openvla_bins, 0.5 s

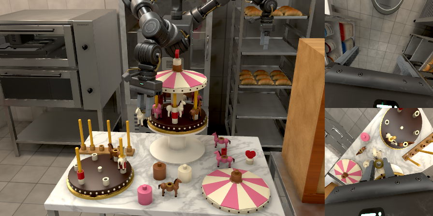R -64 15 1135, -8 96 27, -80 -22 55, 25. L 551 -343 1729, 2 92 40, 13 -40 91, 110. Base. Camera 755, -2 -92 -40

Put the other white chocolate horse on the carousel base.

37 142 140 128 88 111 53 128 128 128 128 128 128 255 128 128 128
